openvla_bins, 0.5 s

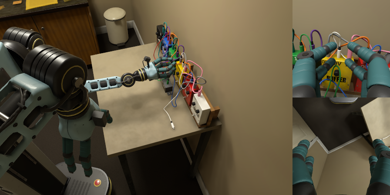R -124 100 493, 4 62 78, 23 -77 60, 112, tips 19 -66 131, 19 66 131, -19 66 131, -19 -66 131. L 121 -156 1030, 93 -34 11, 32 68 -66, 18, tips 19 19 132, 19 -16 131, -19 -19 132, -19 15 131. Base. Camera 888, -4 -62 -78

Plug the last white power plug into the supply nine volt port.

128 128 128 128 128 128 255 128 128 128 128 128 128 128 128 128 128 128 128 128 127 128 128 128 128 36 128 128 128 128 128 128 128 128 128 128 128 128 128 128 128
